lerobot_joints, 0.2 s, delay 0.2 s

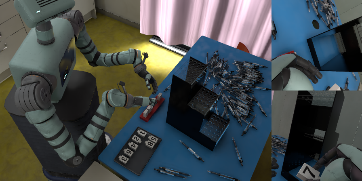R joints 26 21 -41 125 8 -84 106, 478 -27 127, 47 48 -74, 88 -29 37, 10, tips 13 24 104, 13 55 105, 6 37 53. L joints 14 13 -11 119 65 -75 126, 471 49 131, 21 -98 0, -66 -14 74, 25, tips 13 -20 104, 17 -58 105, 4 -58 105. Torso joints 243. Base. Camera 506 -769 1081, -9 64 -76, 99 13 -1
{"right_j1.pos": 26.3, "right_j2.pos": 20.8, "right_j3.pos": -40.8, "right_j4.pos": 124.9, "right_j5.pos": 7.7, "right_j6.pos": -84.5, "right_j7.pos": 105.8, "right_grip.pos": 12, "right_thumb_x.pos": 12.6, "right_thumb_y.pos": 23.9, "right_thumb_z.pos": 104.2, "right_index_x.pos": 13.1, "right_index_y.pos": 54.8, "right_index_z.pos": 105.0, "right_middle_x.pos": 5.7, "right_middle_y.pos": 37.5, "right_middle_z.pos": 52.9, "left_j1.pos": 14.5, "left_j2.pos": 13.5, "left_j3.pos": -11.4, "left_j4.pos": 119.1, "left_j5.pos": 65.1, "left_j6.pos": -74.9, "left_j7.pos": 126.4, "left_grip.pos": 31, "left_thumb_x.pos": 12.9, "left_thumb_y.pos": -20.3, "left_thumb_z.pos": 104.1, "left_index_x.pos": 17.3, "left_index_y.pos": -57.8, "left_index_z.pos": 105.4, "left_middle_x.pos": 3.7, "left_middle_y.pos": -57.7, "left_middle_z.pos": 105.0, "t1.pos": 242.6, "forward.pos": 0.0, "left.pos": 0.0, "turn_left.pos": 0.0}

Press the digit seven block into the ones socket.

{"right_j1.pos": 26.1, "right_j2.pos": 8.6, "right_j3.pos": -44.5, "right_j4.pos": 120.0, "right_j5.pos": -6.1, "right_j6.pos": -94.8, "right_j7.pos": 116.4, "right_grip.pos": 0, "right_thumb_x.pos": 15.6, "right_thumb_y.pos": 40.9, "right_thumb_z.pos": 99.2, "right_index_x.pos": 15.2, "right_index_y.pos": 39.0, "right_index_z.pos": 99.8, "right_middle_x.pos": 5.7, "right_middle_y.pos": 37.5, "right_middle_z.pos": 52.8, "left_j1.pos": 13.8, "left_j2.pos": 12.8, "left_j3.pos": -11.5, "left_j4.pos": 122.3, "left_j5.pos": 60.8, "left_j6.pos": -78.7, "left_j7.pos": 144.1, "left_grip.pos": 31, "left_thumb_x.pos": 12.9, "left_thumb_y.pos": -19.9, "left_thumb_z.pos": 104.1, "left_index_x.pos": 17.4, "left_index_y.pos": -57.8, "left_index_z.pos": 105.3, "left_middle_x.pos": 4.4, "left_middle_y.pos": -57.6, "left_middle_z.pos": 105.0, "t1.pos": 242.5, "forward.pos": -0.1, "left.pos": -0.1, "turn_left.pos": 0.0}
